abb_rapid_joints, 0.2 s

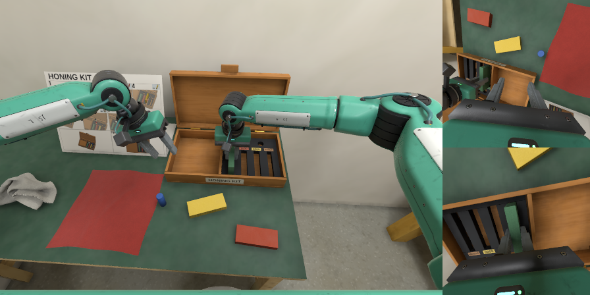R joints 82 20 -99 89 -97 79 -107, 596 -35 868, -1 0 -100, 6 100 0, 20. L joints 81 52 -82 116 -84 76 -121, 511 163 989, -3 -35 -94, 5 94 -35, 51. Torso joints 647. Base. Head 0 48. Camera 135 1 1435, 66 0 -75, 0 -100 0
T_ROB_R: MoveAbsJ [82.4,20.1,-98.6,88.7,-97.0,78.9,-107.0], vmax, fine, tool0;
T_ROB_R: g_MoveTo 19.5;
T_ROB_L: MoveAbsJ [80.7,52.4,-81.7,116.1,-84.3,75.9,-120.8], vmax, fine, tool0;
T_ROB_L: g_MoveTo 51.5;
Set_torso [647.0];
Set_base [0.0,0.0,0.0];
Set_head [0.0,48.5];

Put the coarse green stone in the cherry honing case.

T_ROB_R: MoveAbsJ [82.1,20.0,-98.8,88.5,-97.3,78.6,-107.1], vmax, fine, tool0;
T_ROB_R: g_MoveTo 8.8;
